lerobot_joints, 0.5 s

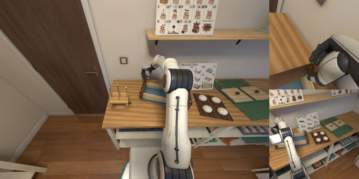R joints 4 38 72 16 47 -60, 816 37 1017, 0 -1 -100, 89 46 -1, 30, tips 21 41 177, 33 92 178, 9 93 178, -14 57 93, -31 56 84. Torso joints 544. Base. Head 0 44. Camera 25 156 1615, 72 0 -70, 0 -100 0
{"j1.pos": 3.7, "j2.pos": 38.2, "j3.pos": 72.4, "j4.pos": 15.6, "j5.pos": 46.8, "j6.pos": -60.5, "grip.pos": 22, "thumb_x.pos": 21.4, "thumb_y.pos": 40.9, "thumb_z.pos": 176.9, "index_x.pos": 33.5, "index_y.pos": 92.1, "index_z.pos": 177.9, "middle_x.pos": 8.9, "middle_y.pos": 92.6, "middle_z.pos": 178.3, "ring_x.pos": -13.8, "ring_y.pos": 57.4, "ring_z.pos": 93.3, "little_x.pos": -30.6, "little_y.pos": 55.6, "little_z.pos": 84.3, "t1.pos": 544.2, "forward.pos": 0.0, "left.pos": 0.0, "turn_left.pos": 0.0, "pan.pos": 0.1, "tilt.pos": 44.0}

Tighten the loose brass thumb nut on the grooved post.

{"j1.pos": 7.4, "j2.pos": 52.7, "j3.pos": 49.0, "j4.pos": 14.5, "j5.pos": 80.2, "j6.pos": -102.2, "grip.pos": 18, "thumb_x.pos": 21.4, "thumb_y.pos": 44.9, "thumb_z.pos": 176.9, "index_x.pos": 33.5, "index_y.pos": 89.6, "index_z.pos": 177.9, "middle_x.pos": 8.9, "middle_y.pos": 88.1, "middle_z.pos": 178.3, "ring_x.pos": -13.8, "ring_y.pos": 57.6, "ring_z.pos": 93.1, "little_x.pos": -30.0, "little_y.pos": 55.7, "little_z.pos": 83.5, "t1.pos": 544.3, "forward.pos": 0.0, "left.pos": 0.0, "turn_left.pos": 0.0, "pan.pos": 0.1, "tilt.pos": 44.0}
